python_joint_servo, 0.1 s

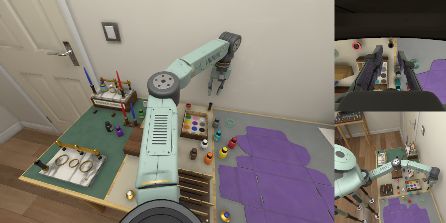R joints 1 103 86 57 83 98 142, 805 -328 142, 6 -2 -100, -34 -94 0, 33. Torso joints 572. Base. Camera 239 -10 547, 73 -8 -68, -11 -99 0
arm.servo_j([0.012, 1.804, 1.502, 0.988, 1.455, 1.702, 2.472])
arm.gripper.move(0.033)
torso.move(0.572)
base.move(0.000, 0.000, 0.000)

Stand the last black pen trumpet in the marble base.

arm.servo_j([0.010, 1.788, 1.511, 0.994, 1.471, 1.675, 2.473])
